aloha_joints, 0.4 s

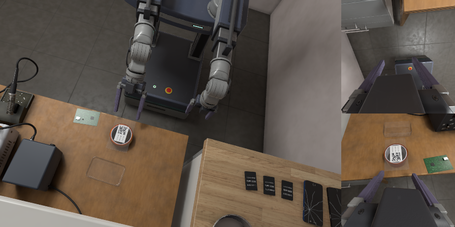R joints -7 25 25 -6 -50 19, 651 -114 44, 65 0 -76, -13 -98 -11, 80. L joints 0 41 58 0 -90 0, 549 171 -13, 0 0 -100, 0 -100 0, 80. Torso joints 486. Camera 986 -24 892, -41 8 -91, -21 96 18
[0.001, 0.041, 0.058, 0.000, -1.572, -0.001, 1.00, -0.125, 0.025, 0.025, -0.105, -0.871, 0.338, 1.00, 0.486]

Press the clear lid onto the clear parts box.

[0.001, 0.041, 0.058, 0.000, -1.572, -0.001, 1.00, -0.117, 0.045, 0.045, -0.099, -0.870, 0.328, 1.00, 0.486]
